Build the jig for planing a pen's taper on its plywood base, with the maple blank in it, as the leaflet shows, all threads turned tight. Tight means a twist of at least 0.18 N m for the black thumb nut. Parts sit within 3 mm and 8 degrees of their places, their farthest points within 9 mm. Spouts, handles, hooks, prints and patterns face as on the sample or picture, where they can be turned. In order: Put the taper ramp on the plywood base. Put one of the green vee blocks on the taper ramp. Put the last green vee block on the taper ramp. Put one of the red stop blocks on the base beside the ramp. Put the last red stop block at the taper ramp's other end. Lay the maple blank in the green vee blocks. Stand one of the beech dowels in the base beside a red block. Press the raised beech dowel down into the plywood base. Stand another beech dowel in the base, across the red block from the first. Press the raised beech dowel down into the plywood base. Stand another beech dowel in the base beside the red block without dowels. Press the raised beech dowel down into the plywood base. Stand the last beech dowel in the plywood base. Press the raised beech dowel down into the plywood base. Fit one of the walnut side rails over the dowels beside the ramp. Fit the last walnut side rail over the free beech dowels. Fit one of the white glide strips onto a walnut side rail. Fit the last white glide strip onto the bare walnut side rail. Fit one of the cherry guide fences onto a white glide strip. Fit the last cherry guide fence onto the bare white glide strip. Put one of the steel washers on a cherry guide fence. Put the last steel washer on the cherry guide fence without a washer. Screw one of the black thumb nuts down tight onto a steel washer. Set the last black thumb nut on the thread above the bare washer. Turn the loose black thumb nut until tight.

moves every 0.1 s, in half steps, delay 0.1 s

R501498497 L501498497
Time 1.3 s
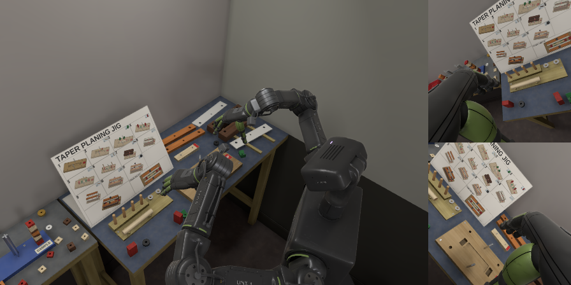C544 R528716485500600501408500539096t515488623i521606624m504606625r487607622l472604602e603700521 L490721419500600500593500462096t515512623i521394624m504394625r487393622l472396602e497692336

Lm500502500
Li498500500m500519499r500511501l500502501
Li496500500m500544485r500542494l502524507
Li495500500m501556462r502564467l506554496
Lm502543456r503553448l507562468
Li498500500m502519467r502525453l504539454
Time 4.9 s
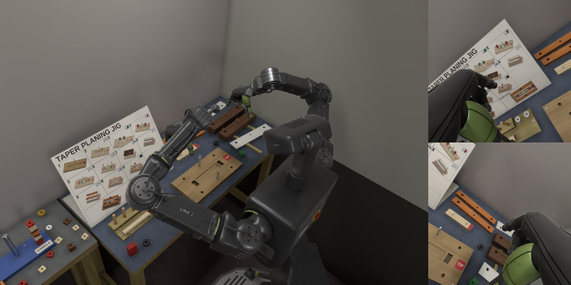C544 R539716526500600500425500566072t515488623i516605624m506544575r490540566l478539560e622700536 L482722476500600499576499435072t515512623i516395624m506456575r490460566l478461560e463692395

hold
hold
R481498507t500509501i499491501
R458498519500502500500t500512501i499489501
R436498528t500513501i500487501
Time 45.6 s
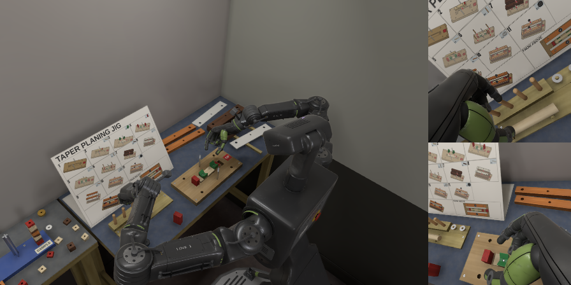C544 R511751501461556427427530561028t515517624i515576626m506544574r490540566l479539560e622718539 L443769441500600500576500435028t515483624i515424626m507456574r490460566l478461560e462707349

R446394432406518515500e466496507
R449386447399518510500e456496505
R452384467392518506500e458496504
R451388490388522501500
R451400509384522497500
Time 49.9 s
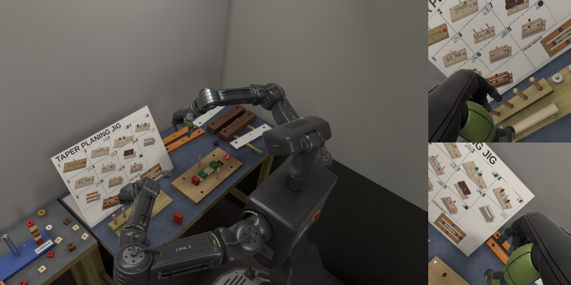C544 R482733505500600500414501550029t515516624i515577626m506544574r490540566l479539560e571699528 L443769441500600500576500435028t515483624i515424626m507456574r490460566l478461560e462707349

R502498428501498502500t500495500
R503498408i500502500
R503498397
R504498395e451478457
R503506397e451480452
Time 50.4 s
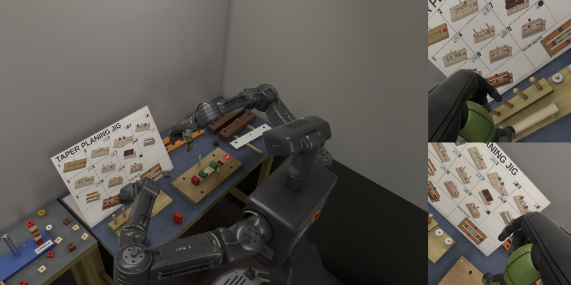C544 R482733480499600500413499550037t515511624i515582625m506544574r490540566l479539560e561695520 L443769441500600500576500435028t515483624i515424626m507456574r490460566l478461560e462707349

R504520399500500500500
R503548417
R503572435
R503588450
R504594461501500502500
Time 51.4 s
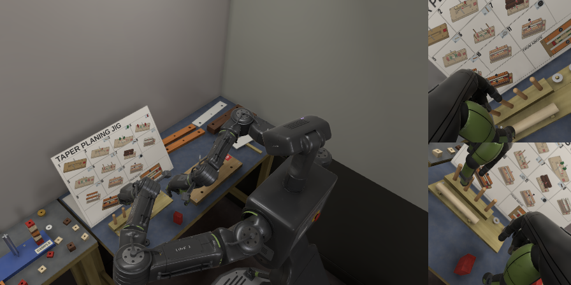C544 R482773449499600501413499550037t515511624i515582625m506544574r490540566l479539560e542715506 L443769441500600500576500435028t515483624i515424626m507456574r490460566l478461560e462707349

R502544486e496566486
R502522495e499534494
hold
R504496498 L503494501500500500500
hold
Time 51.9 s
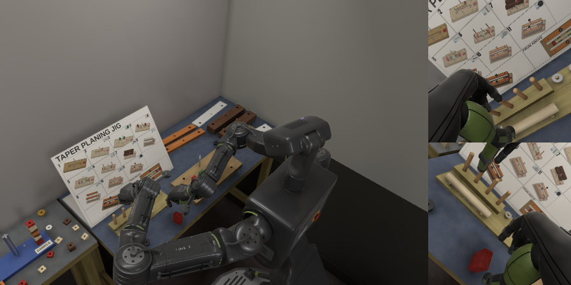C544 R482781446499600501413499550037t515511624i515582625m506544574r490540566l479539560e540730503 L443769441500600500576500435028t515483624i515424626m507456574r490460566l478461560e462707349

hold
R502518499500492500500t500506500i500495500e505524502
R499536498500488500500e511546504
R500540500500492500500i500495500e513556500
R503536501t500504500i500495500e514556498
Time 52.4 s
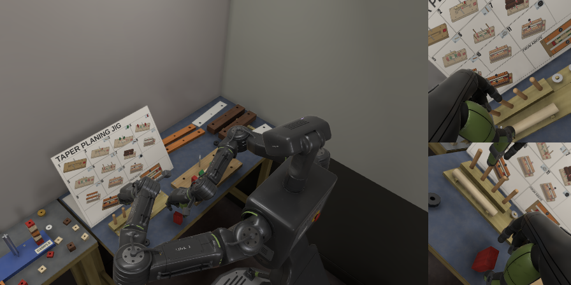C544 R482788446499600500410499544030t515516624i515578625m506544574r490540566l479539560e542739503 L443769441500600500576500435028t515483624i515424626m507456574r490460566l478461560e462706350

R504522500t500503500
Rt500503500i500496500
Rt500504500i500496500
Rt500504500i500496500 L502498499
Rt500504500i500496500
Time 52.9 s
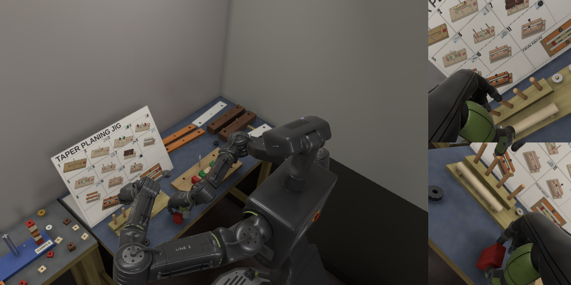C544 R482791446499600501410499544022t515521624i515572625m506544574r490540566l479539560e543743503 L443769441500600500576500435028t515483624i515424626m507456574r490460566l478461560e462706350

Rt500504500i500496500
Rt500504500i500496500
Rt500501500i499500500
Rt500505499i500495499m500500499r500500499l500500499
Rt501510498i501491498m500500497r500500497l501500498
R503496501t501512497i502487497l501501497
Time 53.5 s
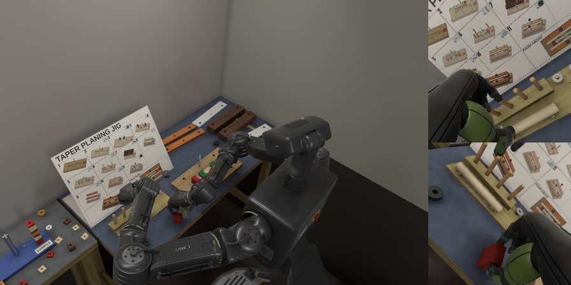C544 R482791446499600501410499544018t515524624i515569625m507544573r490540566l478539559e543743503 L443769441500600500576500435028t515483624i515424626m507456574r490460566l478461560e462706350

R505484506m500500497r500500497
R510470517t501513497i502487497m500500497r500500497l501500497
R524460537500502500500m500500497r500500497l500500498
R535454556500506500500m500500497r500500497l500500498
R542450571500508500500m500500497r500500497l500500498
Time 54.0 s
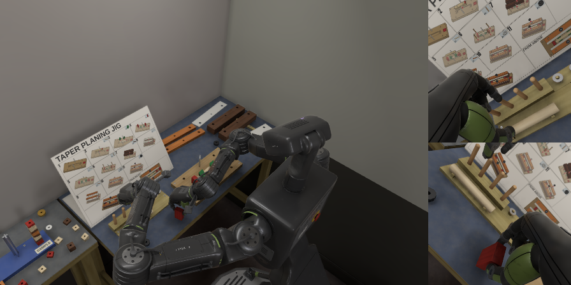C544 R485784452499600501411499546016t515525624i516568625m507544569r490540561l479539555e547739510 L442769441500600500576500435028t515483624i515424626m507456574r490460566l478461560e462706350

R544450575500506500500e548474561
R545456578500506500500m500500497r500501497l500501498e555472561
R548464579499508498500e563480559
R550474583499508498500e570486556
R550486585500508500500m500501498r499501499l500501499e576488550
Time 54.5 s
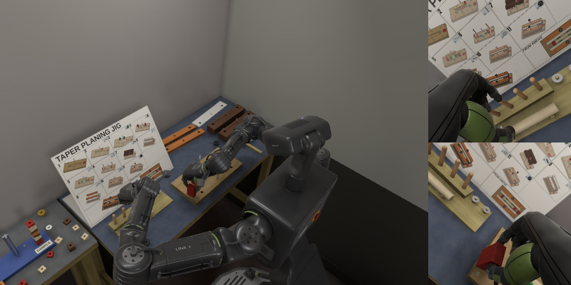C544 R497773474499600500415499552016t515525624i516568625m507544565r490541557l479540552e564734526 L443769441500600500576500435028t515483624i515424626m507456574r490460566l478461560e462707349

R551494586500508500500
R551496586500508500500
R551500586500508500500r500501499l500501499
R549500587502508499500
R549498587502508499500e594488522
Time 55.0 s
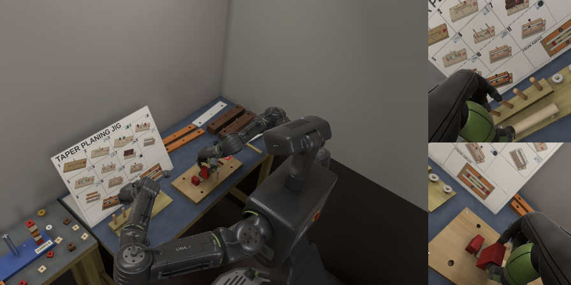C544 R510772498499600500419499558017t515525624i516568625m507545563r490542556l478542551e590733538 L443769441500600500576500435028t515483624i515424626m507456574r490460566l478461560e462707349

R550498585500508500500e595486515
R551498586500508500500e597486510
R550504585500508500500
R541524569500508500500
R530542550
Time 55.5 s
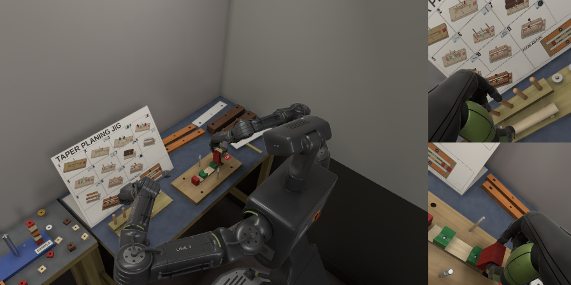C544 R524773522499600501423499564017t515525624i516568625m507545563r490542556l478542551e614730539 L443769441500600500576500435028t515483624i515424626m507456574r490460566l478461560e462707349

R514548526
R505540506
R501522497
hold
hold
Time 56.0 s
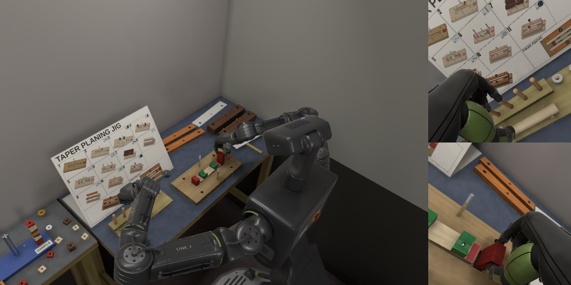C544 R526784527500600501424499565017t515525624i516568625m507545563r490542556l478542551e618734539 L443769441500600500576500435028t515483624i515424626m507456574r490460566l478461560e462707349

hold
hold
hold
R499498498
hold
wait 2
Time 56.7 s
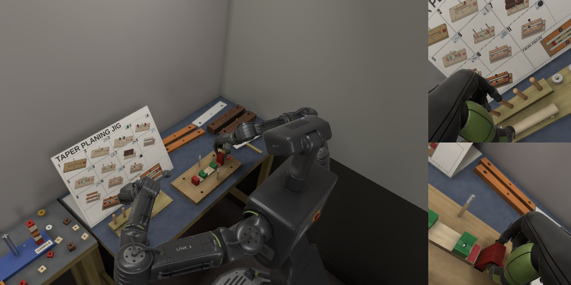C544 R526784527500600501424499565017t515525624i516568625m507545563r490542556l478542551e618734539 L443769441500600500576500435028t515483624i515424626m507456574r490460566l478461560e462707349

R504498498500502500500
R504502498503504501500
R504506498
R504508498
R504510498
R502510499
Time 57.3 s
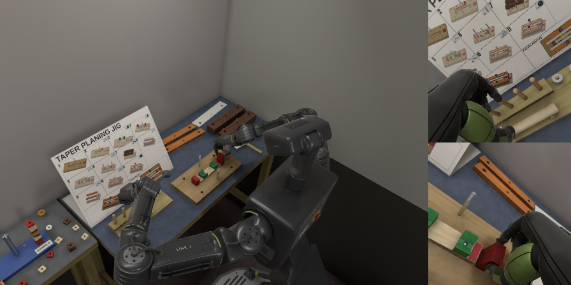C544 R527786526499600502425498566017t515525624i516568625m507545563r490542556l478542551e618735538 L443769441500600500576500435028t515483624i515424626m507456574r490460566l478461560e462707349

R502508499
R502508499
R502510499
R502510499
R502508499
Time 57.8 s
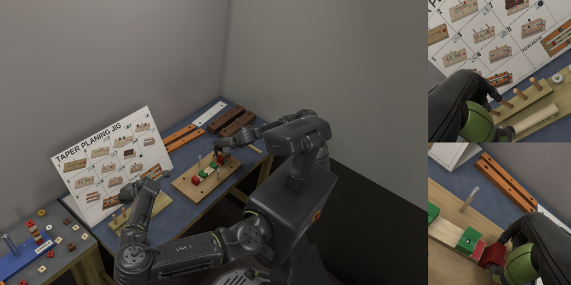C544 R527789527499600502425498566017t515525624i516568625m507545563r490542556l478542551e618736538 L443769441500600500576500435028t515483624i515424626m507456574r490460566l478461560e462707349

R502508499
R502506499
hold
hold
Rt501509498i501490498r500501500 L502520499t500499500i500502500
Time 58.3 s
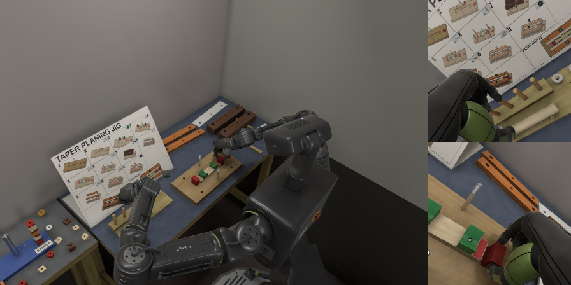C544 R527790527499600502425498566017t515525624i516568625m507545563r490542556l478542551e618737538 L443769441500600500576500435028t515483624i515424626m507456574r490460566l478461560e462707349

Rt500503499i500497499 L501542497t500498500
Rt500499500i500501500r500499500 L501560497
R502496499t500497500i500503500r500499500 L502568499
R502480499t500495500i500505500 L502558499e492514512
R504462505t500494500i500506500m500499505r500499504l500498504 L501538497
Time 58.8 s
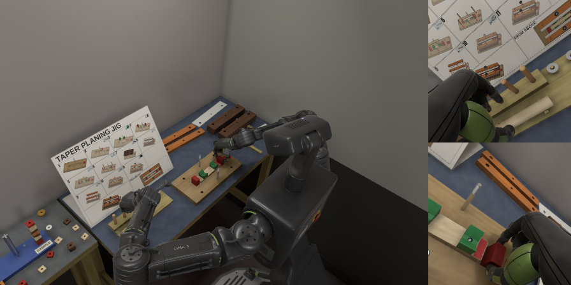C544 R527789527499600502425498566022t515522624i516571625m507545563r490542556l478542551e618736538 L443785441500600500576500435025t515481624i515426626m507456574r490460566l478461560e461712352

R513450527t500496500m500499506l500499503 L502516499
R520444552m500500506r500499507l501498506
R528442569m500500506l500500503 L502496499500502500500
R530446574m500500505r500500504l500500503
R531454581i499500500m500499504r500500502l500500502e540470492
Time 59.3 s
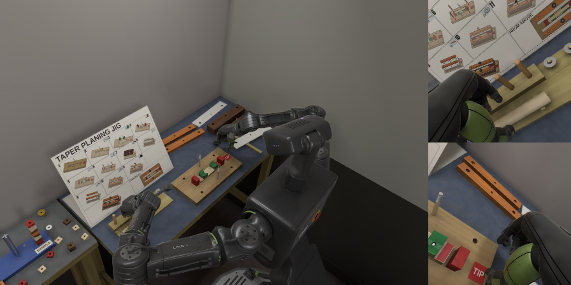C544 R531776539499600502425498566027t515518624i516576625m507544571r490540563l478540556e625730538 L443787441500600500575500434025t515481624i515426626m507456574r490460566l478461560e460713352

R531464585r500500502
R532478587r500500502 L502498499
R532488589500500500500l501500501
R535496590
R535498590l500499501
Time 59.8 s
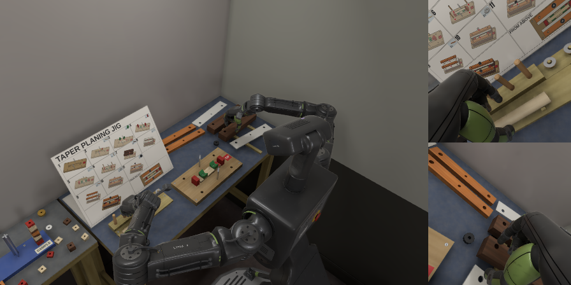C544 R540770563500600501425499566027t515518624i515576625m507543574r490540566l479540558e634725535 L443787441500600500575500434025t515481624i515426626m507456574r490460566l478461560e460713352

R535498590l500499501
R532498589
R531498585
R529496577
R523496558e485494507
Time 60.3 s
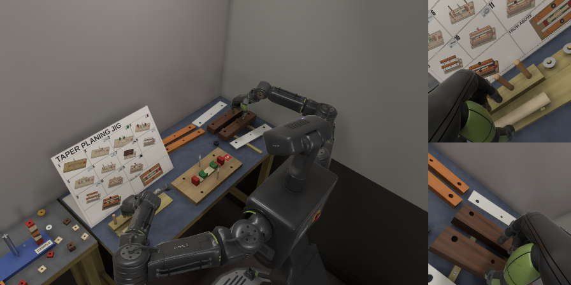C544 R549770588500600501425500566027t515518624i515576625m507543574r490540566l479539560e635726535 L443787441500600500575500434025t515481624i515426626m507456574r490460566l478461560e460713352

R516498539
R508496518
hold
R501498497500500500500
hold
hold
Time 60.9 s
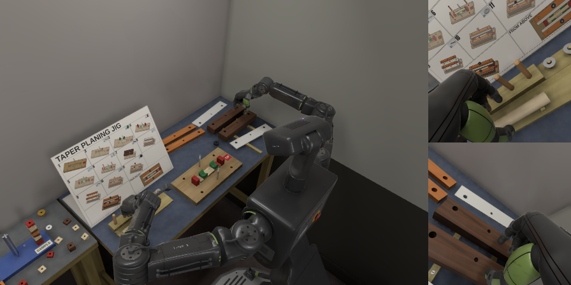C544 R552770596500600501425500566027t515518624i515576625m507543574r490540566l479539560e633725536 L443787441500600500575500434025t515481624i515426626m507456574r490460566l478461560e460713352

hold
hold
R500496496
L499498498
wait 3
L501518497t500495500i500504500
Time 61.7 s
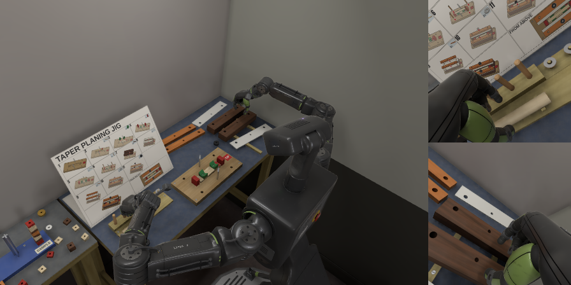C544 R552770596501600501425500566027t515518624i515576625m507543574r490540566l479539560e633725536 L443787441500600500575500434025t515481624i515426626m507456574r490460566l478461560e460713352

L501538497
L500544496t500499500i500502500
L498536496t500496499i500507498l501500499e495512513
L499520498t500499500i500501500l501500500e496504511
Le498500505
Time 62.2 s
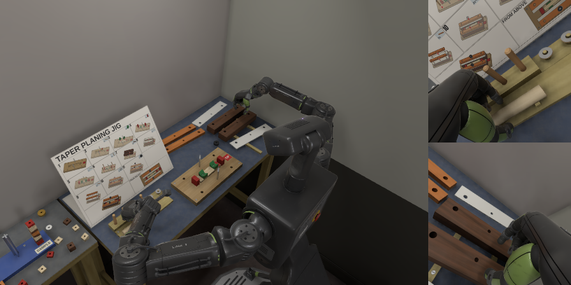C544 R552770596500600501425500566027t515518624i515576625m507543574r490540566l479539560e633724536 L442797441500600499575499434018t515476624i515432625m507456574r490460566l479461559e459716355

hold
hold
Lt500495500i500507500
L501498497
Li500507500
